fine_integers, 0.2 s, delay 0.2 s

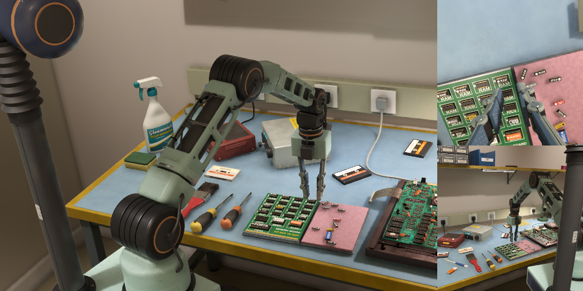R 643 21 886, 0 0 -100, 28 -96 0, 25. Base. Camera -585 -769 1815, 65 60 -46, 63 -77 -10
64340,2089,88570,-31073,-4490,41,2517,0,0,0

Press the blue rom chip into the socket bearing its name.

58514,-4091,88665,-30986,-5107,-10,2518,-15,4,0
